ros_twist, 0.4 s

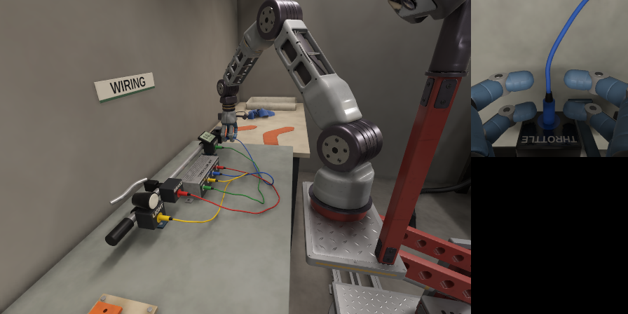R 728 -387 68, 0 1 -100, -2 100 1, 28, tips 18 -22 131, 18 22 131, -18 22 131, -18 -22 131. Base. Camera 452 629 469, 22 -88 -42, -97 -22 -3

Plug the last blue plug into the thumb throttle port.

twist: {linear: {x: -0.064, y: 0.000, z: 0.075}, angular: {x: 0.00, y: 0.00, z: 0.00}}
gripper: {position: 0.046}
thumb: {thumb_x: 0.000, thumb_y: -0.013, thumb_z: 0.000}
index: {index_x: 0.000, index_y: 0.013, index_z: 0.000}
middle: {middle_x: 0.000, middle_y: 0.011, middle_z: 0.000}
ring: {ring_x: 0.000, ring_y: -0.014, ring_z: 0.000}
cmd_vel: {linear: {x: 0.000, y: 0.000}, angular: {z: 0.000}}
